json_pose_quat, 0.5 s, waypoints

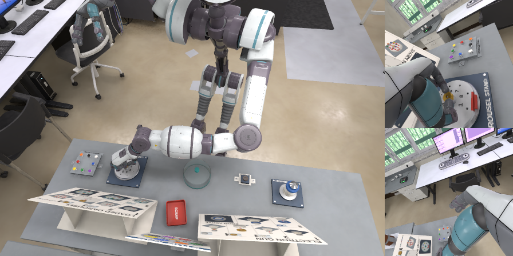R 506 -363 594, 73 23 -64, 1 -94 -33, 119, tips 21 -14 152, 30 130 154, 6 130 155. L 728 -202 45, 4 -3 -100, -70 71 -5, 6, tips 26 -39 133, 26 -76 135, 9 -54 85. Camera 1059 344 1104, -53 -26 -81, -42 91 -2
{"right": {"position": [0.506, -0.363, 0.594], "rotation": [0.156, -0.903, 0.061, -0.396], "gripper": 0.119, "thumb": [0.021, -0.014, 0.152], "index": [0.030, 0.130, 0.154], "middle": [0.006, 0.130, 0.155]}, "left": {"position": [0.728, -0.202, 0.045], "rotation": [0.014, -0.379, 0.925, -0.022], "gripper": 0.006, "thumb": [0.026, -0.039, 0.133], "index": [0.026, -0.076, 0.135], "middle": [0.009, -0.054, 0.085]}}

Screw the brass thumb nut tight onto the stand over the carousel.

{"right": {"position": [0.507, -0.363, 0.593], "rotation": [0.156, -0.903, 0.061, -0.395]}, "left": {"position": [0.728, -0.205, 0.044], "rotation": [0.006, -0.125, 0.992, -0.027], "gripper": 0.000, "thumb": [0.026, -0.057, 0.124], "index": [0.030, -0.060, 0.126], "middle": [0.009, -0.055, 0.079]}}
